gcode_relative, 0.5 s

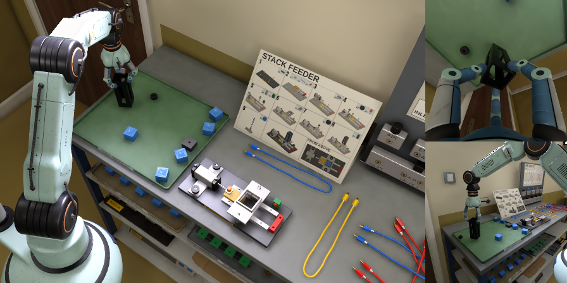R 516 263 1046, 1 1 -100, -48 88 0, 45, tips 0 -27 145, 29 15 146, -29 16 147. Base. Camera -181 -621 2104, 49 35 -80, 57 -82 -1

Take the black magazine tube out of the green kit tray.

G91 G1 X-0.2 Y0.0 Z-5.4 A0.0 B0.0 C0.0 S30.5
M100 (index) -1.2 1.4 0.0
M100 (middle) 1.2 0.8 -0.8
